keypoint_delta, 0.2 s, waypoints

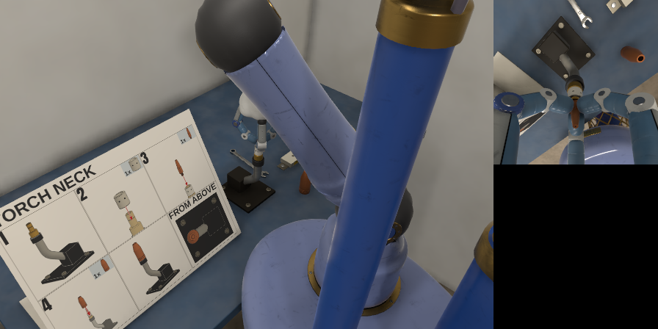R 41 599 773, 1 100 1, 89 -1 -45, 6, tips 0 -11 132, 9 5 132, -9 6 132. Base. Camera 1619, 1 65 76, 100 -2 0

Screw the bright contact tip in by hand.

R501499500505499498494499503t500504497i494497496m506497496 B500500500
